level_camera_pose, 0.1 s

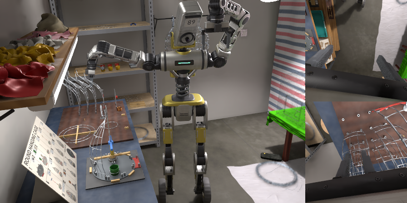R -491 594 1829, -15 99 -3, 21 0 -98, 27. L 303 260 1306, 0 100 0, 100 0 -3, 110. Base. Camera 791, -2 38 92, 100 6 0
R377649707485599497521500402027 L576565576500600500600500497110 B500500500

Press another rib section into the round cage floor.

R377649707485599497521500402000
